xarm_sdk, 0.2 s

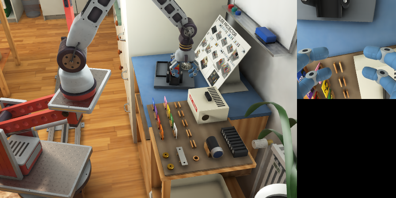R 773 161 130, 0 2 -100, 99 16 0, 49, tips 18 -33 132, 18 33 132, -18 32 132, -18 -32 131. Base. Camera 821 -1081 924, -14 78 -61, 99 17 -1
arm.set_servo_cartesian([773.2, 161.5, 130.0, -180.0, -1.0, 99.3])
arm.set_gripper_position(332)
arm.move_thumb(18.4, -32.8, 131.8)
arm.move_index(18.4, 32.5, 131.7)
arm.move_middle(-18.4, 32.5, 131.6)
arm.move_ring(-18.4, -32.3, 131.5)
base.move(0.0, 0.0, 0.0)

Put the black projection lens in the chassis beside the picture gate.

arm.set_servo_cartesian([800.2, 98.8, 129.0, -179.9, -0.5, 100.8])
arm.set_gripper_position(335)
arm.move_thumb(18.4, -33.2, 131.6)
arm.move_index(18.4, 32.9, 131.8)
arm.move_middle(-18.4, 32.8, 131.5)
arm.move_ring(-18.4, -32.6, 131.4)
base.move(0.0, -0.1, 0.0)
